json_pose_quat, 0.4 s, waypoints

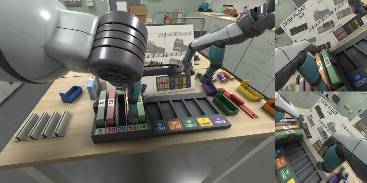R 603 -257 152, 1 -1 -100, 86 51 0, 30, tips 21 33 153, 30 83 155, 6 83 154. L 574 -21 81, 3 2 -100, -100 -1 -3, 119, tips 21 19 148, 30 -137 149, 6 -137 150. Base. Head -7 39. Camera 267 -10 368, 78 -9 -62, -12 -99 0
{"right": {"position": [0.603, -0.257, 0.152], "rotation": [0.004, 0.497, 0.867, -0.001], "gripper": 0.030, "thumb": [0.021, 0.033, 0.153], "index": [0.030, 0.083, 0.155], "middle": [0.006, 0.083, 0.154]}, "left": {"position": [0.574, -0.021, 0.081], "rotation": [0.016, -0.710, 0.704, -0.002], "gripper": 0.119, "thumb": [0.021, 0.019, 0.148], "index": [0.030, -0.137, 0.149], "middle": [0.006, -0.137, 0.150]}, "base": [0.000, 0.000, 0.000], "head": [-0.120, 0.673]}

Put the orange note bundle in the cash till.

{"left": {"position": [0.574, -0.021, 0.079], "thumb": [0.022, 0.022, 0.147], "index": [0.030, -0.138, 0.148], "middle": [0.006, -0.138, 0.149]}}
